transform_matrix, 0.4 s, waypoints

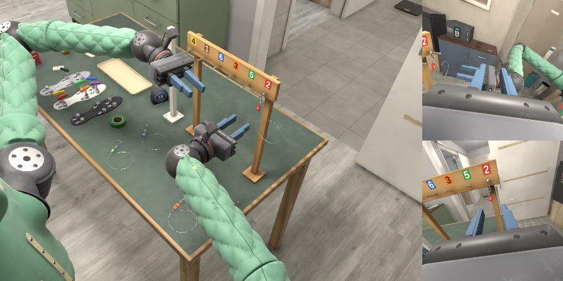R 630 346 328, 78 63 0, 63 -78 0, 38. L 508 371 431, 57 -81 -12, -81 -58 9, 32. Camera 429 -377 1006, 12 69 -71, 99 -12 5
right matrix: 0.002 0.625 0.781 0.630 0.000 -0.781 0.625 0.346 1.000 -0.001 -0.001 0.328; gripper: 0.038
left matrix: 0.142 -0.812 0.566 0.508 -0.050 -0.577 -0.815 0.371 0.989 0.088 -0.122 0.431; gripper: 0.032

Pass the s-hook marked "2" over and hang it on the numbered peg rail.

right matrix: 0.000 0.629 0.777 0.614 0.000 -0.777 0.629 0.334 1.000 0.000 0.000 0.329
left matrix: 0.147 -0.807 0.572 0.508 -0.053 -0.584 -0.810 0.371 0.988 0.089 -0.128 0.430
